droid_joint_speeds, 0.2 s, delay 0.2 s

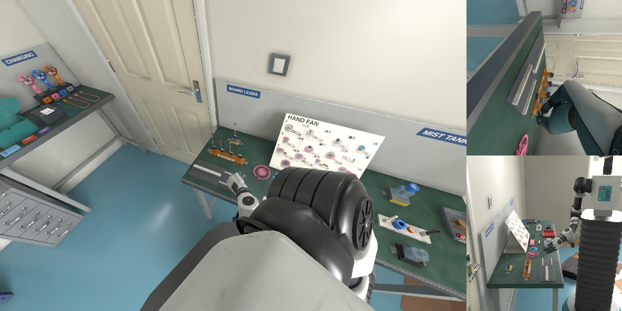R joints -37 9 108 -66 -36 28, 266 -364 860, 17 -77 -62, 98 15 9, 0, tips 15 37 125, 17 51 125, 7 44 69, -10 41 61, -22 40 55. Torso joints 444. Base. Head -48 52. Camera 39 -59 1540, 41 -46 -79, -74 -67 0

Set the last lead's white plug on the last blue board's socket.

[-0.04, 0.74, 0.42, 1.52, -0.26, -0.74, 1.00, 0.000, 0.000, 0.000, 0.000, 0.000, 0.000, 0.000, 0.000, 0.000, 0.000, 0.000, 0.000, 0.000, 0.000, 0.000, 0.000, 0.000, 0.000, 0.00, 0.00, 0.00]
